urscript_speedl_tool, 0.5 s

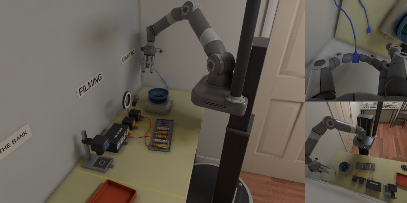R -51 602 1650, -16 99 -6, 7 -5 -100, 14, tips 0 -21 157, 30 94 176, 0 17 160, -30 95 176. Base. Camera 834, -1 49 87, 100 1 0

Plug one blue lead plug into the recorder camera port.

speedl(in_tool([0.000, 0.000, 0.000, 0.00, 0.00, 0.00]), a=5)
rq_move(255)
set_thumb([0.000, 0.000, 0.000])
set_index([0.000, 0.000, 0.000])
set_middle([0.000, 0.000, 0.000])
set_ring([0.000, 0.000, 0.000])
set_base([-0.223, -0.003, 0.049])
